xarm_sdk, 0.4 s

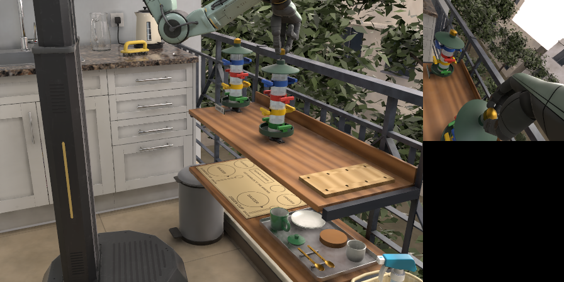R 614 -77 330, 0 0 -100, 70 71 0, 21, tips 20 34 149, 31 75 150, 8 75 150, -13 52 68. Base. Camera 78 -1511 570, 19 91 -36, 98 -20 1
arm.set_servo_cartesian([614.2, -77.1, 330.1, -179.9, 0.1, 135.4])
arm.set_gripper_position(156)
arm.move_thumb(19.7, 34.5, 148.6)
arm.move_index(30.9, 75.0, 149.6)
arm.move_middle(8.2, 74.5, 150.0)
arm.move_ring(-13.3, 52.1, 67.7)
base.move(0.0, 0.0, 0.0)

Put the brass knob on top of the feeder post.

arm.set_servo_cartesian([613.8, -77.4, 325.2, -179.9, -0.1, 135.5])
arm.set_gripper_position(45)
arm.move_thumb(21.5, 53.5, 143.2)
arm.move_index(29.2, 65.0, 146.6)
arm.move_middle(7.4, 65.7, 146.0)
arm.move_ring(-13.3, 52.2, 67.7)
